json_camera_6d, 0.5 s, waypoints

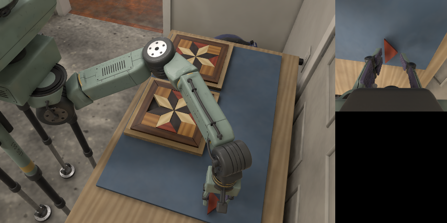R 143 254 831, 0 61 79, 99 13 -10, 46. Base. Camera 878, 0 -61 -79
{"arm": {"position": [0.143, 0.254, 0.831], "rotation": [0.165, -0.783, 0.600, 0.986, 0.130, -0.102], "gripper": 0.046}, "base": [0.000, 0.000, 0.000]}

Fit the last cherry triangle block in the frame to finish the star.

{"arm": {"position": [0.145, 0.265, 0.848], "rotation": [0.168, -0.782, 0.601, 0.986, 0.130, -0.105], "gripper": 0.046}, "base": [0.000, 0.000, 0.000]}
